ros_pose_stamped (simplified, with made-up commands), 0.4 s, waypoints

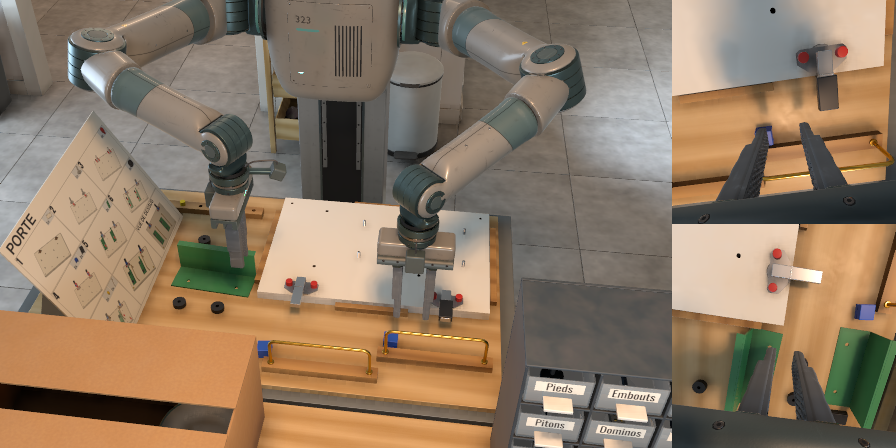R 656 -97 926, 0 0 -100, 100 0 0, 21. L 713 230 884, 6 0 -100, 0 100 0, 40. Base. Camera 1726 241 1935, -76 -11 -65, -14 99 -1
right_pose: {position: {x: 0.6559, y: -0.0969, z: 0.9259}, orientation: {x: -0.707, y: -0.707, z: 0.000, w: 0.001}}
right_gripper: {position: 0.0211}
left_pose: {position: {x: 0.7133, y: 0.2302, z: 0.8836}, orientation: {x: -0.002, y: 1.000, z: 0.001, w: 0.028}}
left_gripper: {position: 0.0402}
base: {forward: 0.0000, left: 0.0000, turn_left: 0.000}

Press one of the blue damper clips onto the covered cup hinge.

right_pose: {position: {x: 0.6557, y: -0.0977, z: 0.9256}, orientation: {x: -0.707, y: -0.707, z: 0.000, w: 0.001}}
left_pose: {position: {x: 0.7369, y: 0.1914, z: 0.8596}, orientation: {x: -0.007, y: 1.000, z: 0.000, w: 0.002}}
